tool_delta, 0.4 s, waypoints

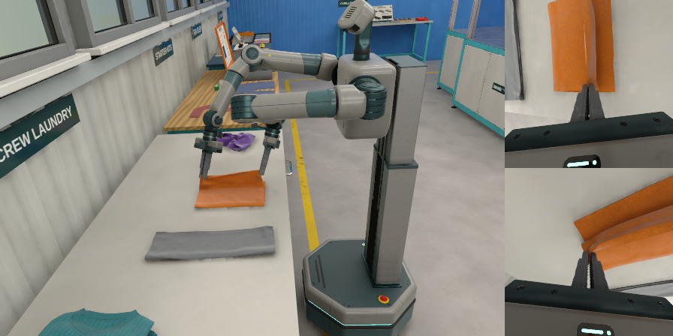R -272 751 1419, -24 91 -34, 82 0 -57, 6. L -7 752 1424, -31 90 -31, -6 31 95, 3. Base. Camera 1632, -3 46 89, 100 6 0

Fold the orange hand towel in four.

R486506490501501499501 L506480487500500500497 B500500500
